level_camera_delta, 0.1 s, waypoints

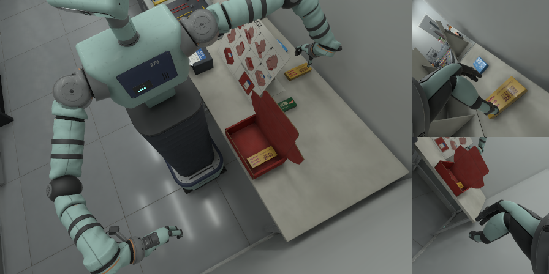R -186 728 -19, 23 97 -7, 86 -17 47, 26, tips 13 20 104, 17 59 106, 3 59 105. L 380 907 773, 0 100 0, 41 0 -91, 72, tips 13 4 104, 18 -81 105, 3 -81 105. Base. Camera 1859, -10 92 39, 99 11 0

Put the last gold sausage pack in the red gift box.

R499500500500499499501t500500500i500500500m500500500 L500521501500500499501t500500500i500500500m500500500 B500500500
